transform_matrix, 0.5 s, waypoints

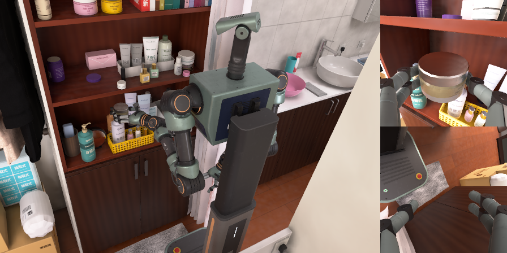R 189 -42 745, 0 63 -77, 32 73 60, 84, tips 0 -51 145, 12 49 147, -12 50 147. L 445 330 1213, 90 40 -19, 41 -91 0, 65, tips 0 40 145, 12 -42 146, -12 -42 146. Camera -773 709 2120, 67 -43 -61, -48 -87 8
right matrix: -0.949 0.315 0.004 0.189 0.246 0.734 0.633 -0.042 0.197 0.602 -0.774 0.745; gripper: 0.084; thumb: 0.000 -0.051 0.145; index: 0.012 0.049 0.147; middle: -0.012 0.050 0.147
left matrix: 0.174 0.408 0.896 0.445 0.077 -0.913 0.400 0.330 0.982 0.000 -0.190 1.213; gripper: 0.065; thumb: 0.000 0.040 0.145; index: 0.012 -0.042 0.146; middle: -0.012 -0.042 0.146

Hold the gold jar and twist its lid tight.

right matrix: -0.949 0.316 0.004 0.188 0.246 0.734 0.633 -0.042 0.197 0.602 -0.774 0.745; gripper: 0.085; thumb: 0.000 -0.052 0.145; index: 0.012 0.051 0.147
left matrix: 0.119 0.795 0.595 0.435 0.154 -0.607 0.780 0.454 0.981 -0.001 -0.194 1.280; gripper: 0.050; thumb: 0.000 0.014 0.139; index: 0.012 -0.019 0.142; middle: -0.012 -0.023 0.144
